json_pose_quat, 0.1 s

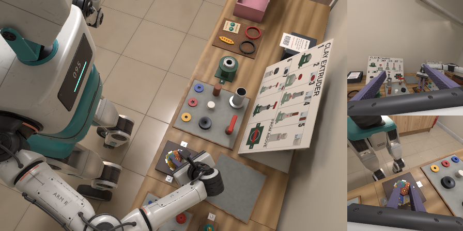R 444 -89 47, -44 43 -79, 70 71 0, 26. L 266 321 391, 81 -58 -7, -53 -78 33, 128. Base. Camera 481 -360 1011, -7 40 -91, 98 19 1
{"right": {"position": [0.444, -0.089, 0.047], "rotation": [0.299, -0.359, -0.876, -0.121], "gripper": 0.026}, "left": {"position": [0.266, 0.321, 0.391], "rotation": [0.314, 0.724, -0.105, 0.605], "gripper": 0.128}, "base": [0.000, 0.000, 0.000]}

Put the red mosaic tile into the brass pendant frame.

{"right": {"position": [0.445, -0.090, 0.044], "rotation": [0.300, -0.358, -0.875, -0.125], "gripper": 0.018}}
